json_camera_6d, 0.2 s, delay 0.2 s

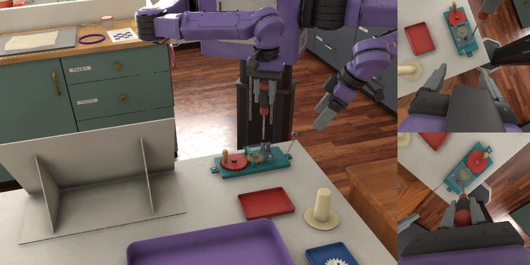R 188 -99 1150, 6 85 52, -94 -13 32, 30. L 330 -43 1100, -42 68 60, 31 -52 80, 80. Base. Camera 730, -6 -85 -52
{"right": {"position": [0.188, -0.099, 1.150], "rotation": [-0.345, 0.502, -0.793, -0.937, -0.132, 0.323], "gripper": 0.030}, "left": {"position": [0.330, -0.043, 1.100], "rotation": [-0.856, -0.517, -0.006, 0.306, -0.517, 0.799], "gripper": 0.080}, "base": [0.000, 0.000, 0.000]}

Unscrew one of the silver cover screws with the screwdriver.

{"right": {"position": [0.188, -0.096, 1.152], "rotation": [0.368, 0.472, -0.801, -0.928, 0.241, -0.285], "gripper": 0.020}, "left": {"position": [0.330, -0.043, 1.100], "rotation": [-0.856, -0.517, -0.006, 0.307, -0.517, 0.799], "gripper": 0.080}, "base": [0.000, 0.000, -0.001]}
